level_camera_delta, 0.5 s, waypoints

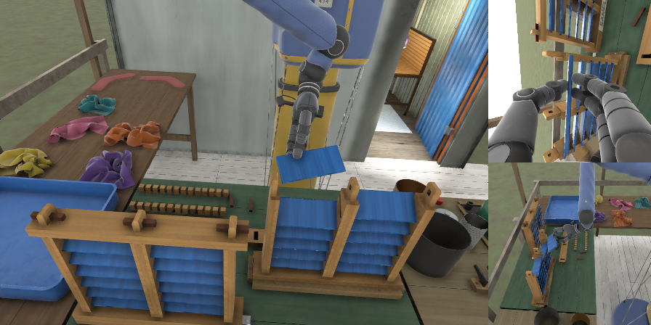R 155 437 642, -21 56 -80, 3 82 57, 2, tips 0 -13 176, 15 12 177, -15 12 177. Base. Camera 1613, 2 59 81, 100 -4 0

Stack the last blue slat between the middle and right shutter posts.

R500499496502517513498t500518492i500484493m500484493 B500500500
